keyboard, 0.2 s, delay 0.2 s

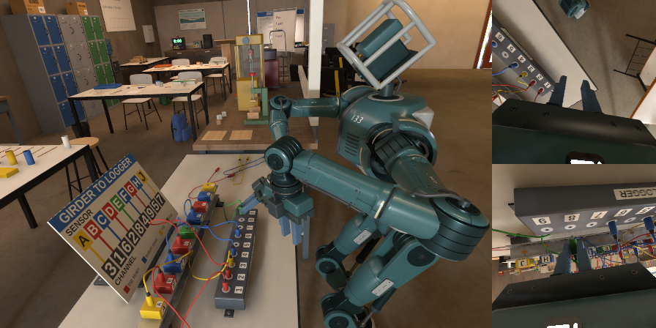R -45 584 881, -78 61 -10, 14 1 -99, 13. L 77 447 557, 8 100 5, 55 0 -84, 29. Base. Camera 672, -3 42 91, 100 6 0

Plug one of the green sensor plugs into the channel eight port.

R> a1 f7 x12
